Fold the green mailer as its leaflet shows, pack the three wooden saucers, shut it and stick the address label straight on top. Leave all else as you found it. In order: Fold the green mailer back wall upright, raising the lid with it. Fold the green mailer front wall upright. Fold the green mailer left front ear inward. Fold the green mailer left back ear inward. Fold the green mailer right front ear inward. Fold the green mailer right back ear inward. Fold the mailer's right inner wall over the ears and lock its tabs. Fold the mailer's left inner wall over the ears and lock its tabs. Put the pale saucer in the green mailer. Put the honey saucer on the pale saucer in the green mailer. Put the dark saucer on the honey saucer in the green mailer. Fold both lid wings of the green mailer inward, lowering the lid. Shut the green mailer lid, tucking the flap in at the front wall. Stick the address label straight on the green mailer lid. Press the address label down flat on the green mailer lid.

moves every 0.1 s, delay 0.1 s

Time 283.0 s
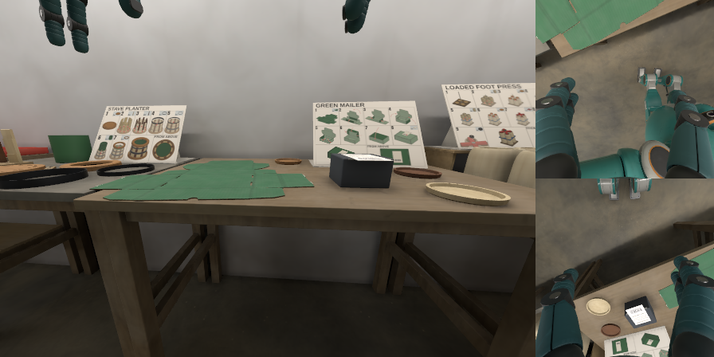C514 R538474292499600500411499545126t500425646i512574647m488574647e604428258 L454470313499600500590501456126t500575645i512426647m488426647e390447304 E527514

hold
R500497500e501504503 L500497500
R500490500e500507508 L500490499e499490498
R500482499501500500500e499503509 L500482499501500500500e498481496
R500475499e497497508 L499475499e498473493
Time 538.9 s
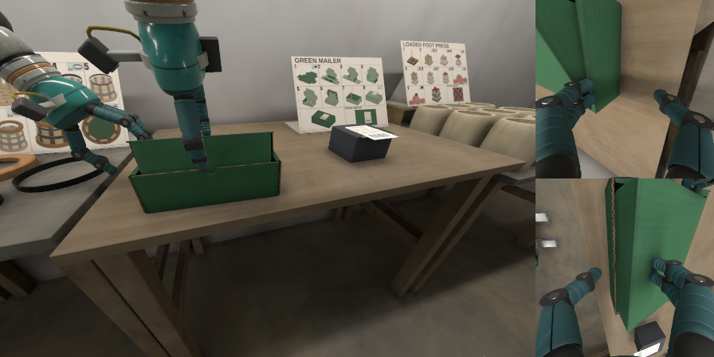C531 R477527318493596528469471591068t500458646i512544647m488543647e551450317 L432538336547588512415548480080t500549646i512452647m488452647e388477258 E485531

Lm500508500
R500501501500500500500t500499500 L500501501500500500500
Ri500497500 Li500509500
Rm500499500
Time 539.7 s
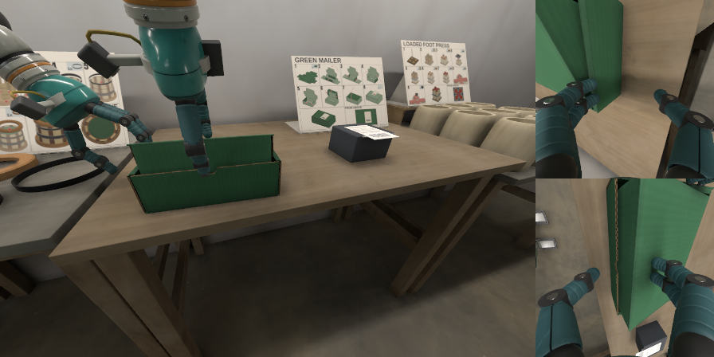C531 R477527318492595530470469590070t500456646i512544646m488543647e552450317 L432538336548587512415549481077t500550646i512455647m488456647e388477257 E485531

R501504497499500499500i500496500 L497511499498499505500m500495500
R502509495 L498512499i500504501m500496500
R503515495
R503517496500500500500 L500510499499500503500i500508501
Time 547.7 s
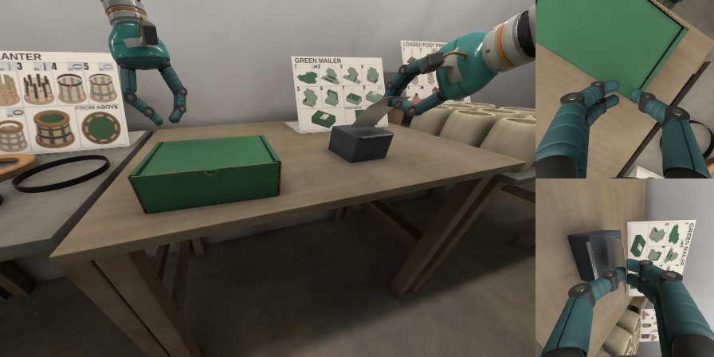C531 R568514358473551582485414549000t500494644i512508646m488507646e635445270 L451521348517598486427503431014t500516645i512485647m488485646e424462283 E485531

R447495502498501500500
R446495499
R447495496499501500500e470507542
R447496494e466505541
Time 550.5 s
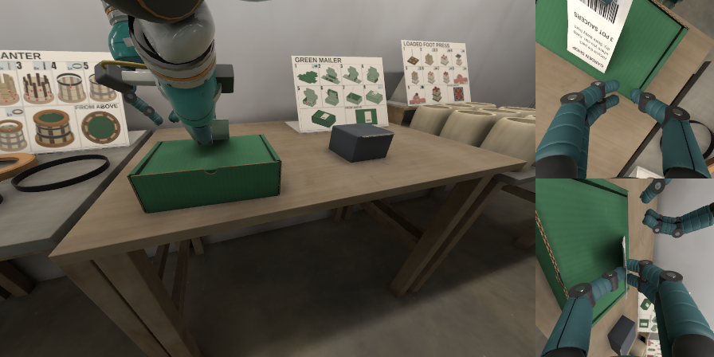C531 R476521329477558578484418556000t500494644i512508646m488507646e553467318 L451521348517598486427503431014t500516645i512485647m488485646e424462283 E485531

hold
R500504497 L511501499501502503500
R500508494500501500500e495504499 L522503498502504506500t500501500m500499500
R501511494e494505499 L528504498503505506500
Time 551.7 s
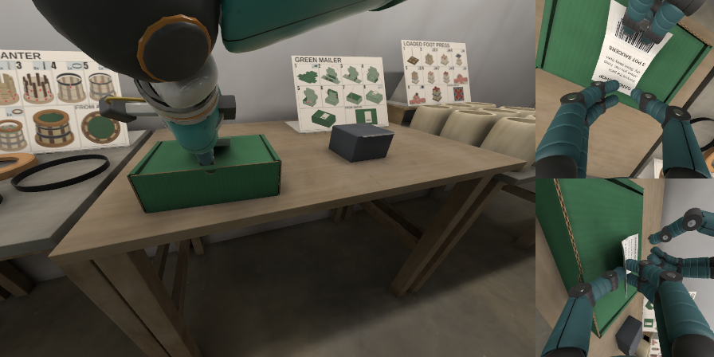C531 R476528326478558579485418556000t500494644i512507645m488507647e550471317 L468523347501600491421496439015t500517645i512485647m488484647e433461285 E485531

L501501500
L506508500
L510516499
L512519499
L510517499
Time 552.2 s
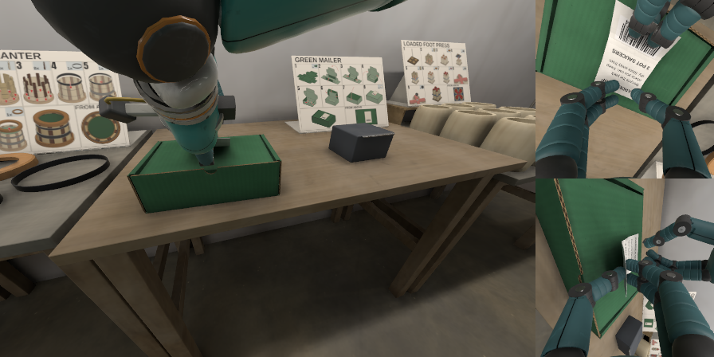C531 R476528326478558579485418556000t500494644i512507645m488507647e550471318 L469525347501600491421496439015t500517645i512485647m488484647e434463286 E485531

L507513500
L502509500
L500507499
L499506499
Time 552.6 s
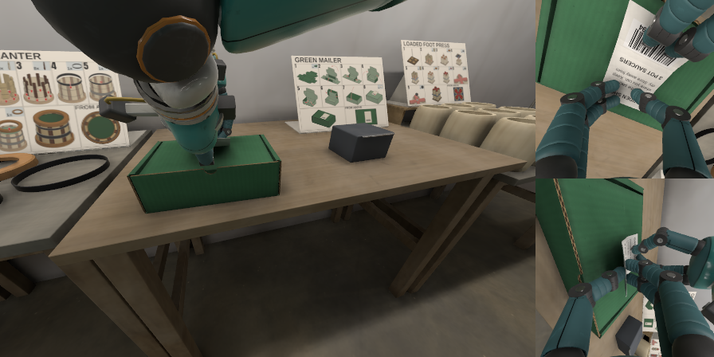C531 R476528327478558579485418556000t500494644i512507645m488507647e550471318 L473531347502600492421496439014t500517645i512485647m488487645e437465286 E485531

Lm500496502
Ri500494497m500492496 Lm500496503
Li500499500m500495503
Lm500495504
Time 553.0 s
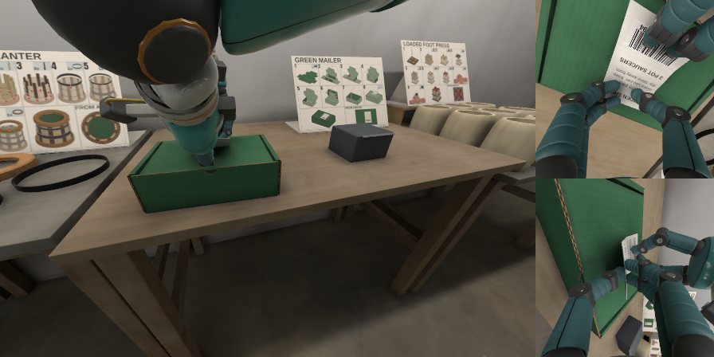C531 R476528327478558579485418556000t500494644i512507645m488507647e550471318 L473532347502600492421497439014t500517645i512485646m488487644e436466286 E485531

Rt500505497i500496498m500494497 Lm500494504
Rt500502499i500498499m500498499 Lm500493504
R500498500t500499500i500501500m500501500 Lm500492504
Rt500498500i500502500m500502500
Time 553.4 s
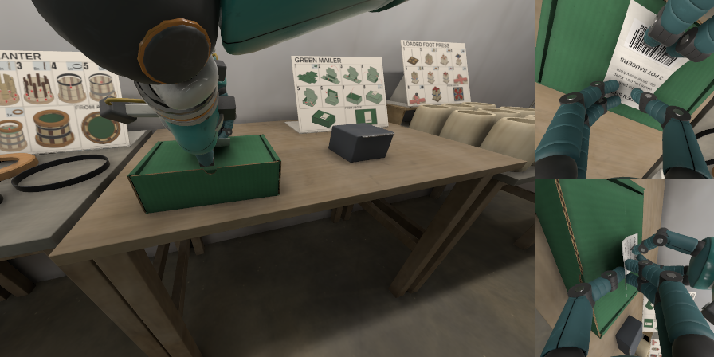C531 R476528326478558579485418556000t500493644i512507645m488507647e550471318 L473531347502600493421497439014t500517645i512484646m488487645e436466286 E485531

Rt500497500i500504500m500504500 Lm500491505
Rt500496500i500505500m500505500 Lm500490505
Rt500494500i500504501m500505500
Rt500494500 Lm500489505
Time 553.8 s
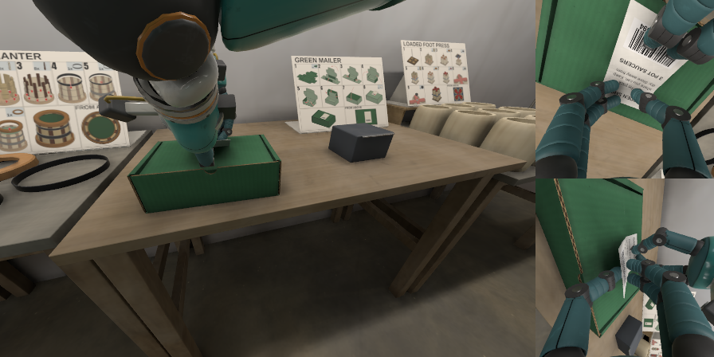C531 R476528326478558579485418556005t500489645i512511645m488511647e550471318 L473531347502600493421497439014t500517645i512484646m488487646e436465286 E485531

Rt500495500i500502501
Rt500496500 Lm500488504
Rt500498500 Lm500487504
R500500496
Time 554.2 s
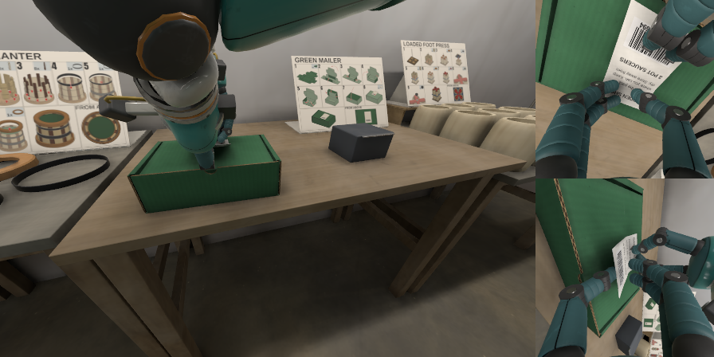C531 R476528326478558579485418556014t500483645i512513646m488514647e550471318 L473531347502600493421497439014t500517645i512484646m488487646e436465286 E485531

R501500492t500501500
R502500488 Lm500486505
R503499486i500501500m500501500
R503498485t500502499 Lm500488504
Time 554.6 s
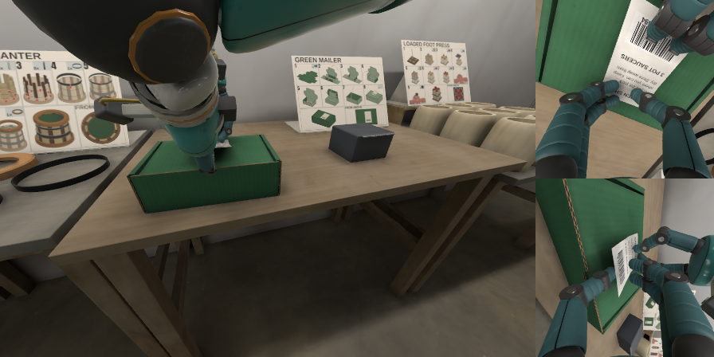C531 R477528324478558579485418556015t500482646i512513646m488514647e550472317 L473531347502600492421497439015t500517645i512484646m488485647e436465286 E485531

R502499488499500500500i500502500e496499499
R503500488495500499500e498497500
R503499488492500498500t500501500
R502499492494500498500
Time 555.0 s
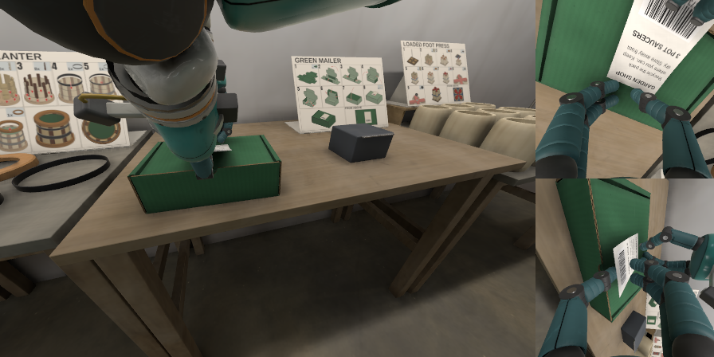C531 R479527318479561576484421559014t500483645i512515646m488515647e549472317 L473531347502600493421497439015t500517645i512484646m488484647e436465286 E485531

hold
hold
R500501501
hold
hold
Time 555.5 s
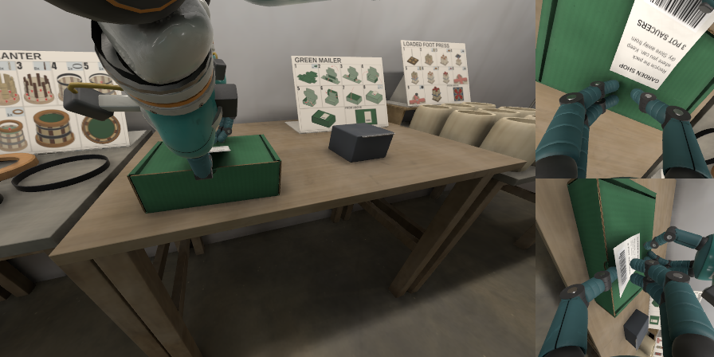C531 R479527316479564574483423562014t500484645i512515646m488515647e549471317 L473531347502600493421497439015t500517645i512484646m488484647e436465286 E485531

hold
R500501502
hold
hold
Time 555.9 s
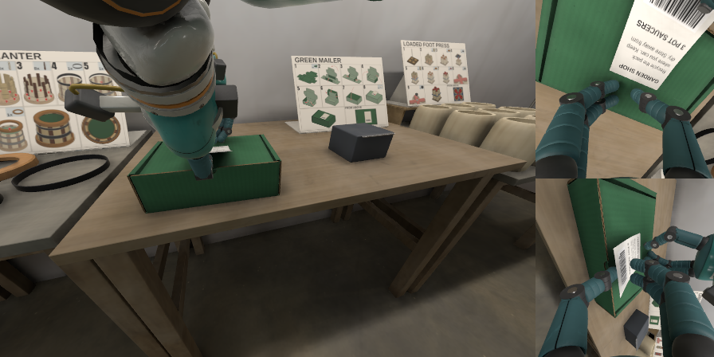C531 R479527316479564574483423562014t500484645i512515646m488515647e549471317 L473531347502600493421497439015t500517645i512484646m488484647e436465286 E485531

hold
R500498501501500501500 L498496499
R499494502503500501500m500499500 L495487499499501500500t500503500i500497500m500486503e496489499
R499492502504500501500t500501500i500499500 L484485500502506497500m500490501
R499492501504500501500 L470489500505510495500t500504500i500496500m500501497
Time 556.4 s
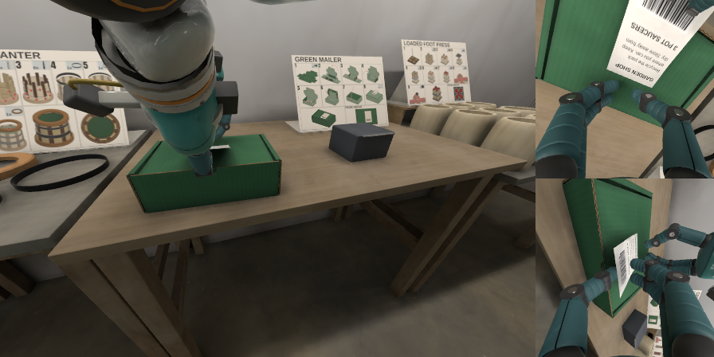C531 R479525317479562576484422560014t500484645i512515646m488514647e549471317 L471528346502600493420497440022t500518645i512483646m488474650e435463286 E485531

R500494500504500500500 L460495500507513493500t500504500i500496500m500505497
R499494501504500500500i500497500m500497500 L457497501507514493500t500505500i500495500m500504497
R500498500t500502499i500499500m500498499 L457498501507514493500t500505500i500495500m500500499
R501501499t500504498i500498499m500496498 L458499501508514493500t500505500i500495500m500498499e462502480
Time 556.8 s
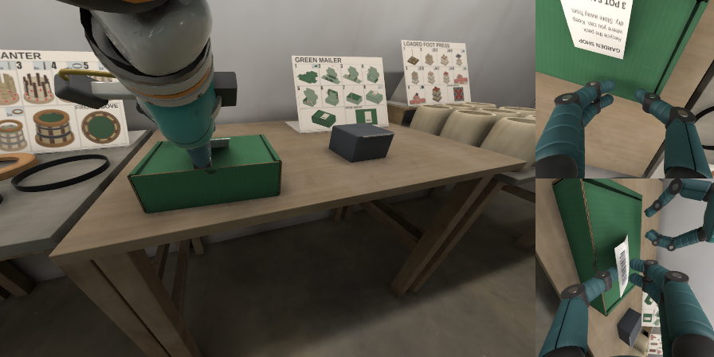C531 R479522317478557579484418555011t500485645i512514646m488513647e548470317 L455525347511599501410510457028t500523645i512479646m488477647e417462280 E485531

R501503498t500505498 L457499500508514493500t500505500i500495500m500496500e465502480
R500503498t500504499i500498499m500497499 L460498500507513493500
L475500500504508496500
R500501500 L491499501
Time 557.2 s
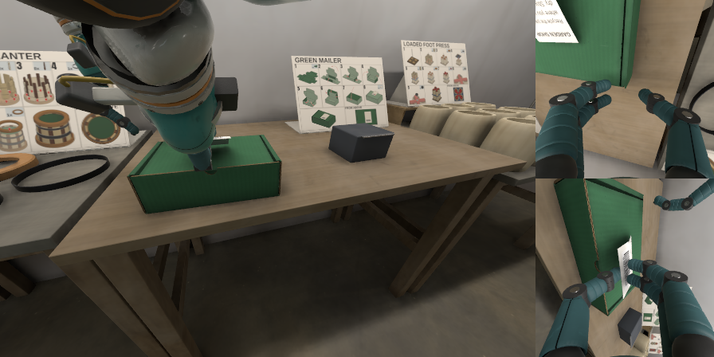C531 R479523316478557579484418555004t500490644i512512645m488509645e547470317 L438525347522597509405523477038t500528645i512473646m488474646e403464272 E485531

Rt500501500i500499500
Rt500501500i500499500m500499500
hold
Rt500501500i500499500
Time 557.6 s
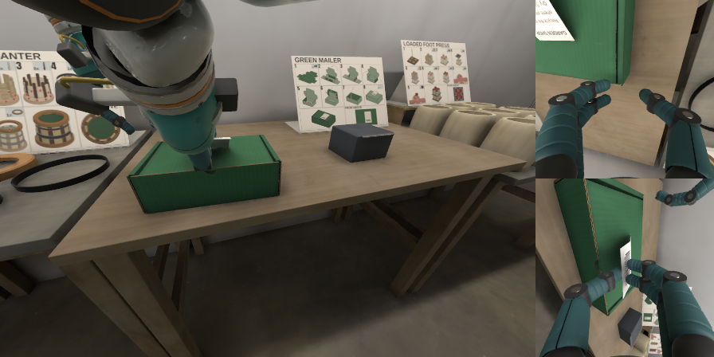C531 R479523316478557579484418555002t500491644i512511645m488508645e547471317 L438524347522597509405523478039t500529645i512473646m488473646e401464271 E485531

Rt500501500i500499500m500499500
hold
Rt500501500i500499500m500499500
Ri500499500
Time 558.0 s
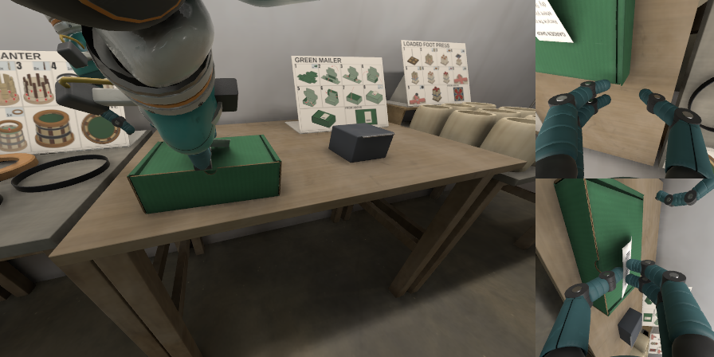C531 R479524316478557579484418555000t500492644i512510645m488508645e547471317 L438524347522597509405523478039t500529645i512473646m488473646e401464271 E485531

R500500499t500501500m500499500
Ri500499500
R500500499t500502500m500498500
Ri500498500
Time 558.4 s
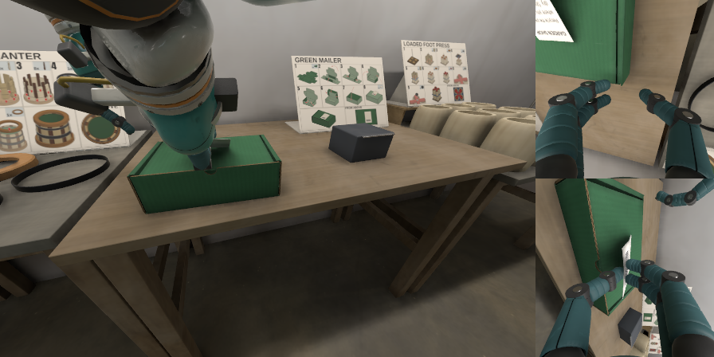C531 R479523316478557579484418555000t500492644i512510645m488507645e547471317 L438524347522597509405523478039t500529645i512473646m488473646e401464271 E485531

hold
Rt500502499m500498499
Ri500498499m500497499 Lt500508500i500491500m500491500
Lt500517500i500483500m500483500
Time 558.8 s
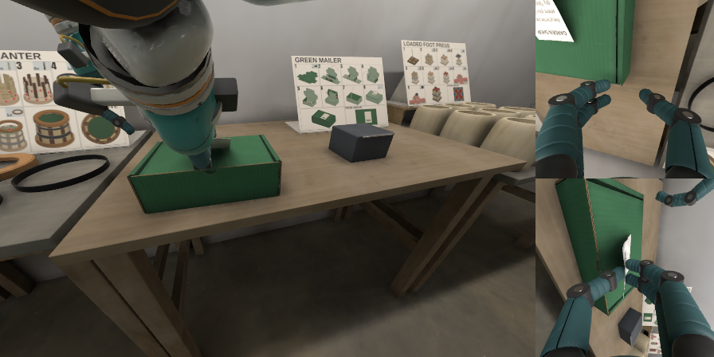C531 R479523316478558579484418555000t500493644i512509646m488507646e547471317 L438524347522597509405523478039t500529645i512473646m488473646e401464271 E485531

Rt500502499 Lt500524500i500476500m500475500
Ri500498500 Lt500527500i500473500m500472500
Lt500529500i500472500m500473500
Lt500524500i500479501m500480501
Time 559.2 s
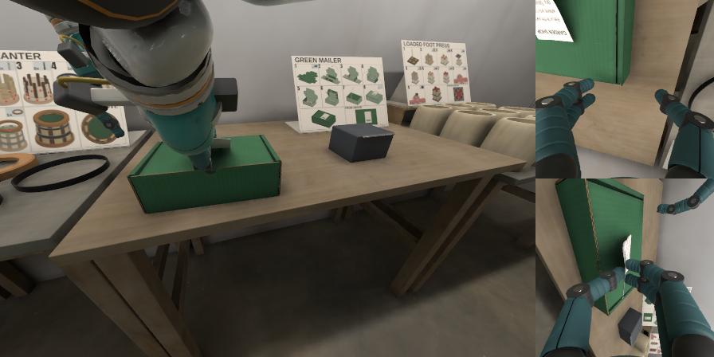C531 R479523316478558579484418555000t500493644i512509645m488506645e547471317 L438525347522597509405523478083t500551646i512451647m488450647e401464271 E485531

Lt500516499i500486500m500487500
Li500492499m500491499
Rt500503499 Lt500502500
hold
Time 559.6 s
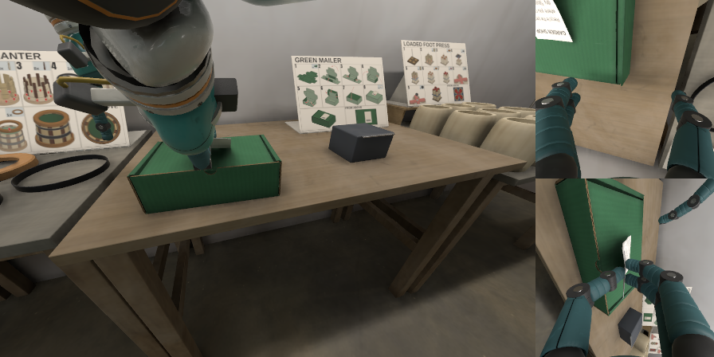C531 R479523316478558579484418555000t500493644i512508646m488506645e547471317 L438525347522597509405523478126t500575645i512428647m488428647e401464271 E485531

R500498500t500504499i500497499 Lm500499500
R500490500t500505498i500496498m500496499
R500481501
R499478503t500506497i500495498m500495498e503484501
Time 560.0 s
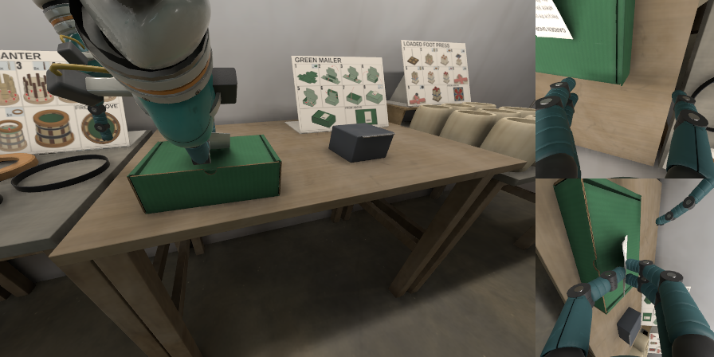C531 R479522316478558579484418555000t500493644i512508646m488506646e547470317 L438525347522597509405523478126t500576646i512426646m488426646e401464271 E485531

R499479506e504483501
R498484513e507487502
R496491519e509492502
R495495524e510493502 L500500500
